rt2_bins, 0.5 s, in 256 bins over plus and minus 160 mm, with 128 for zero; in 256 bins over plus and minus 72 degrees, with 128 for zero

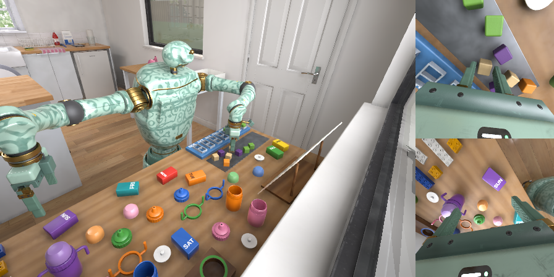R 417 -709 983, 1 1 -100, -87 49 0, 110. L 530 41 837, 0 0 -100, 60 -80 0, 37. Base. Camera 992 -730 1411, -54 66 -51, 76 65 4

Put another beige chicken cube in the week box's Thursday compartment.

0 128 128 128 128 128 128 0 128 128 123 128 128 128 204 128 128 128
